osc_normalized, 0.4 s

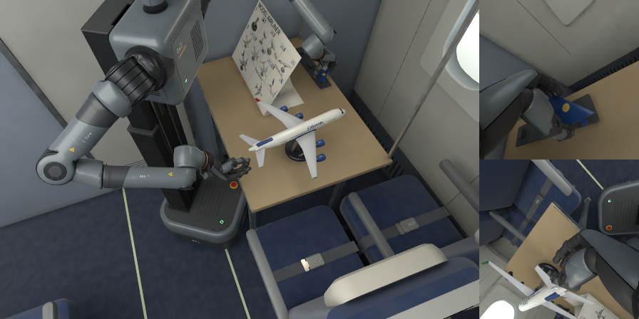R 333 -168 992, 79 60 -8, -3 -10 -99, 16, tips 16 31 123, 25 64 124, 6 63 125, -13 40 66. L 520 438 904, -11 10 -99, -63 -77 0, 66, tips 17 -6 123, 27 -85 125, 6 -91 124, -13 -42 58. Base. Camera 530 -736 1939, -20 51 -84, 96 27 -6

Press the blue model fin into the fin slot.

[0.022, -0.245, -0.001, -0.058, 0.301, 0.259, 0.61, -0.001, -0.008, 0.006, 0.000, 0.000, 0.000, 0.000, 0.000, 0.000, 0.000, 0.000, 0.000, 0.058, -0.234, 0.183, -0.166, 0.196, -0.208, -0.06, 0.000, 0.000, 0.000, 0.000, 0.000, 0.000, 0.000, 0.000, 0.000, 0.000, 0.000, 0.000, 0.000, 0.000, 0.000]
